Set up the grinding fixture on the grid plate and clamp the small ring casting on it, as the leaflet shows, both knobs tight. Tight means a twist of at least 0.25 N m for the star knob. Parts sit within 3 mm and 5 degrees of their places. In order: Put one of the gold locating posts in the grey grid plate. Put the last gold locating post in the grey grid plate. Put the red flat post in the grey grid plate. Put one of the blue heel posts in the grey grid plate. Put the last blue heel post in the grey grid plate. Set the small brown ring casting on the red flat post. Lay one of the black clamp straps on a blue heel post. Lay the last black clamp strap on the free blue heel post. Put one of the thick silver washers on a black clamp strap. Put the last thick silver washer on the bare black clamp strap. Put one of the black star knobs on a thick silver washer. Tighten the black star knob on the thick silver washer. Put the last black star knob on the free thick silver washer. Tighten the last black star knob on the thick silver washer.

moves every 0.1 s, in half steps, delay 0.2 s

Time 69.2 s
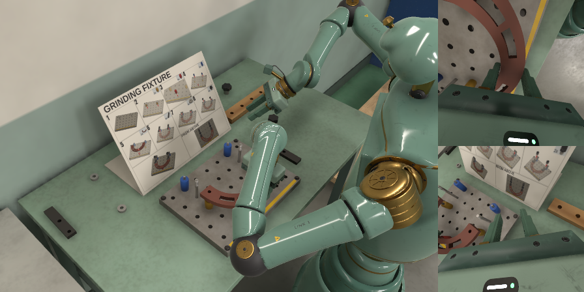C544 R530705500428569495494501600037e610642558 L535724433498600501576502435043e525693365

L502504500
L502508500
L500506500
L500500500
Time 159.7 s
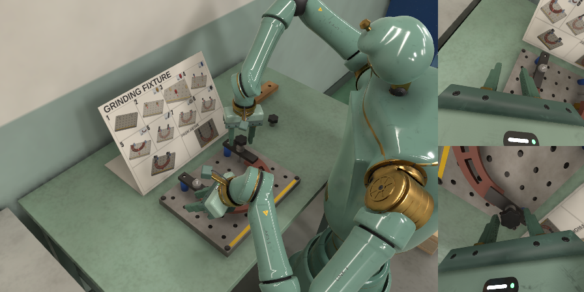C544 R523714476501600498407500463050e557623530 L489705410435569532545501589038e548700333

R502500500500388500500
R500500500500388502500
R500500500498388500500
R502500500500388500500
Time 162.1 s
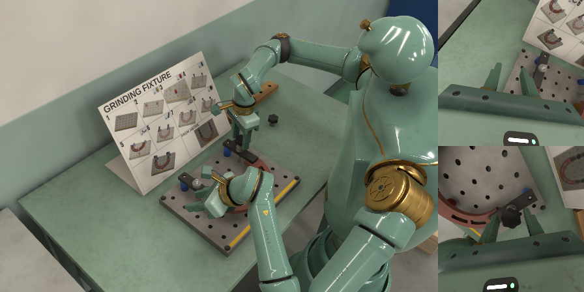C544 R523713476500600498436502577050e555669540 L489705410435569532545501589038e548700333

R502500500500396500500
R502500500500434500500
hold
R500500500500498500500
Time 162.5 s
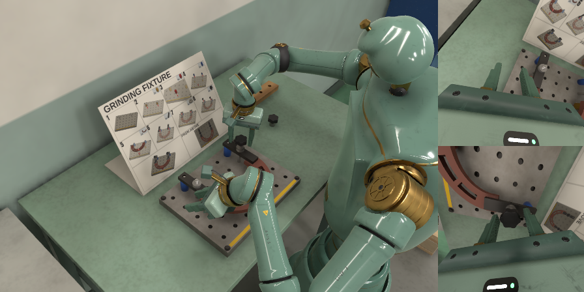C544 R523713476501600498401501510050e556676538 L489705410435569532545501589038e548700333

R502500500500500500460
R502500500500500500460
R500500500500500500460
R498500500500500502490
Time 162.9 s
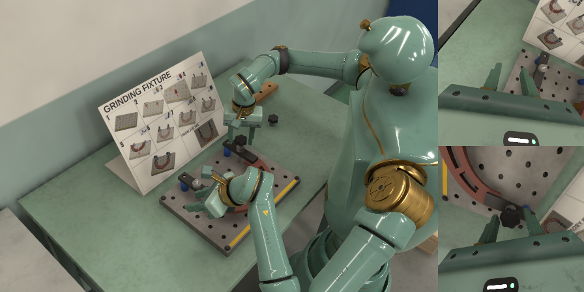C544 R524713476501600498400501506037e556676538 L489705410435569532545501589038e548700333

R498500500500502502490
R498500500500502500490
hold
hold
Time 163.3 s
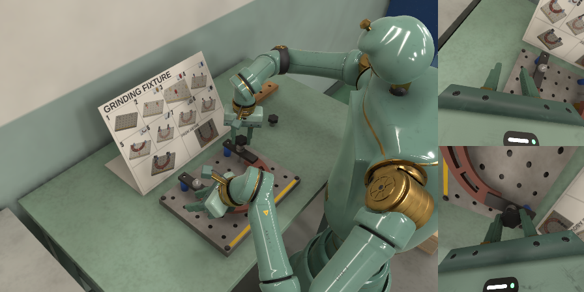C544 R524713476501600498400501506035e556676538 L489705410435569532545501589038e548700333

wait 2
R498500500500546500500
R498500500500592500500
R498500500502612500500
R498500500502614498500
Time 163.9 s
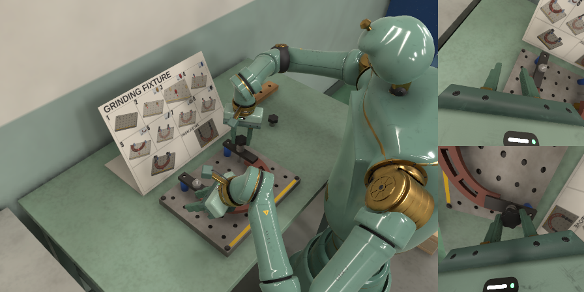C544 R524713476501600498407501538035e556673539 L489705410435569532545501589038e548700333

R498500500502614498500e497468505
R498500500502614498500
R498500500500614498500
R498500498500614498500
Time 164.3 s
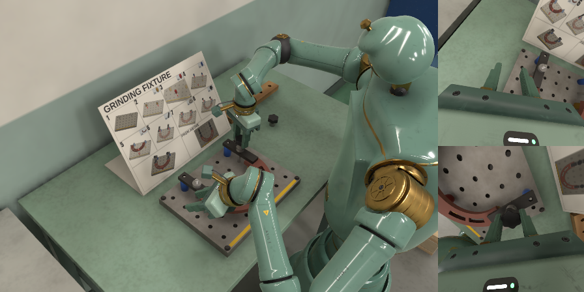C544 R523713476500600498467502594035e555666541 L489705410435569532545501589038e548700333

R498500498499614496500
R498500498499614496500
R498500498500614498500
R498500498500612498500
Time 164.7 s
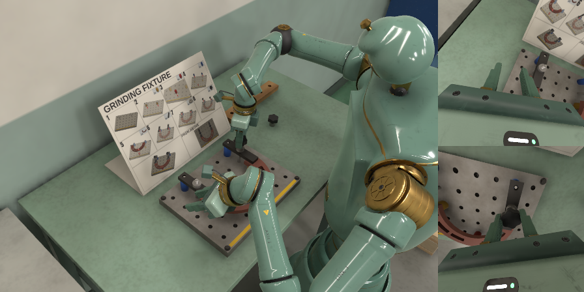C544 R524713476500600498548501588035e555658541 L489705410435569532545501589038e548700333

R498500498500614498500
R498500498500614498500
R498500498500614498500
R498500498500614498500
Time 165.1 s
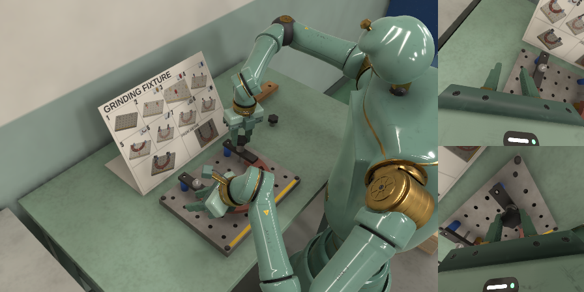C544 R524713476500600499597500524035e555650541 L489705410435569532545501589038e548700333

R498500498500614498500
R498500498500614498500
R498500498498614498500
R496500499498612498500
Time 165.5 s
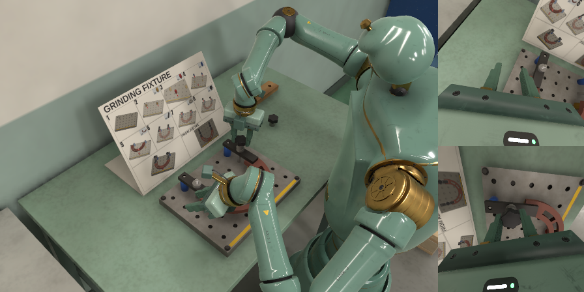C544 R524713476500600499582499443035e555642539 L489705410435569532545501589038e548700333

R496500499498614498500
R496500499500614498500
R496500499498614498500
R496500501498614498500
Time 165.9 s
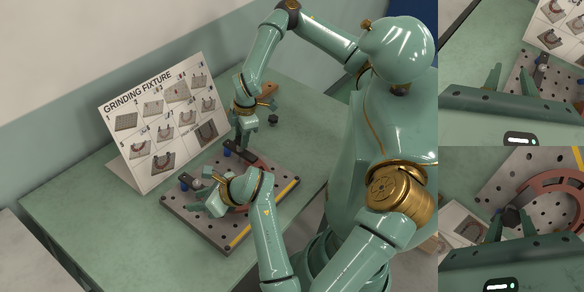C544 R524713476500600499513499401035e556634536 L489705410435569532545501589038e548700333

R498500500498614498500
R498500500500614498500
R498500500500614498500
R498500500500612500500
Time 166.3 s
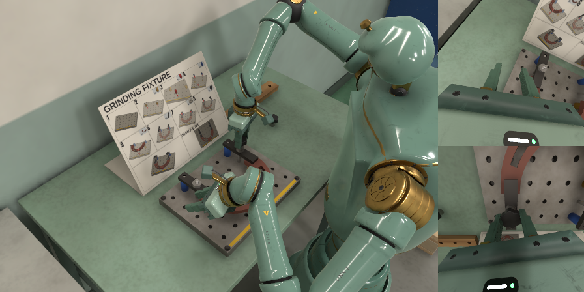C544 R524713476501600499435499424035e556626532 L489705410435569532545501589038e548700333

R498500500500614500500
R498500500500606500500
R498500500500566500500
R498500500500524500500
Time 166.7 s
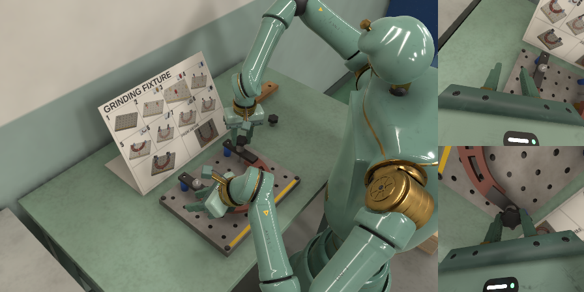C544 R524714476501600498400500495035e558618525 L489705410435569532545501589038e548700333

hold
hold
R498500500500500500515
hold
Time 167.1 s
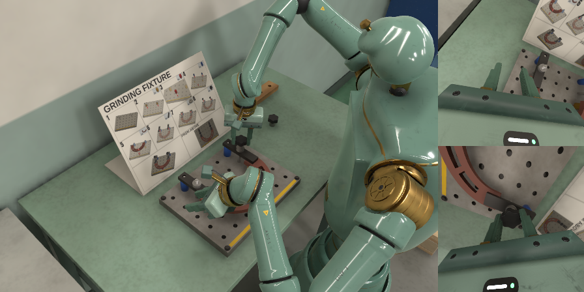C544 R524714476500600498400501506035e558616524 L489705410435569532545501589038e548700333

hold
hold
R502498500500492500500
R502498500500454500500
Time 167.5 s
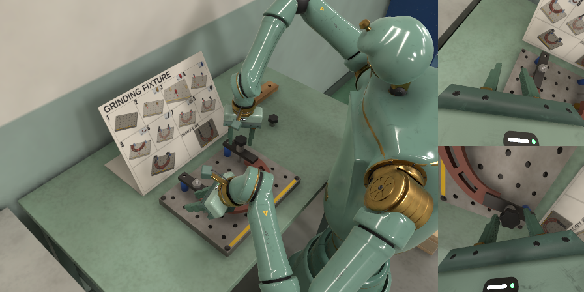C544 R523714476501600498400501506050e558617524 L489705410435569532545501589038e548700333

R502500500500412500500
R502500502500392500500
R500500502500388500500
R500500500500388500500
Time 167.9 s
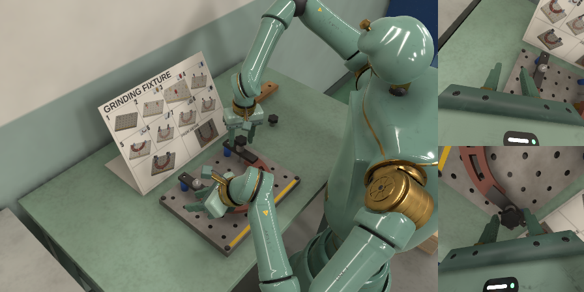C544 R524713476501600498411500454050e557622529 L489705410435569532545501589038e548700333

R500500500500388500500
R502500500498388500500
R502500500498388500500
R502500500500388502500
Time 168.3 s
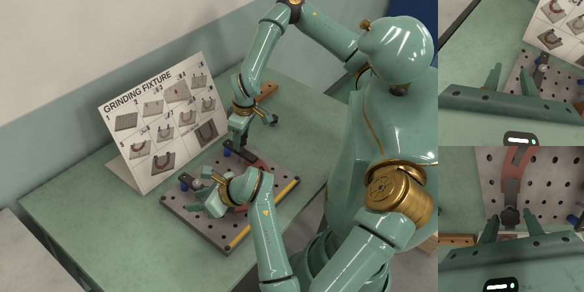C544 R524713476501600498475498403050e556631535 L489705410435569532545501589038e548700333

R500500500500388502500
R502500500500388500500
R500498500500388500500
R500498500500388502500
